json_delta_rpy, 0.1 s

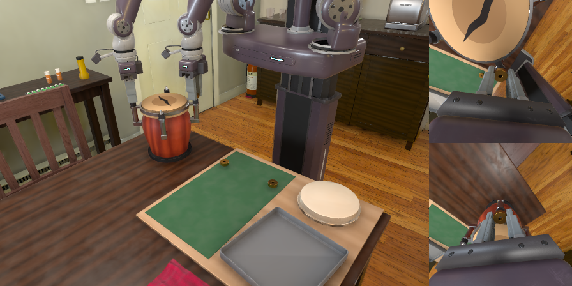R 471 -268 216, 1 0 -100, -43 -90 0, 28. L 309 -139 215, 0 0 -100, -92 -39 0, 28. Base. Camera 893 633 597, -56 -65 -51, -75 66 -3

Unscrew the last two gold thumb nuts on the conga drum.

{"right": {"position": {"x": 0.1, "y": 0.6, "z": 0.1}, "rotation": {"roll": 0.2, "pitch": 0.1, "yaw": -1.9}, "grip": 0.40}, "left": {"position": {"x": 0.2, "y": -0.3, "z": 0.0}, "rotation": {"roll": 0.0, "pitch": 0.0, "yaw": -1.9}, "grip": 0.46}}
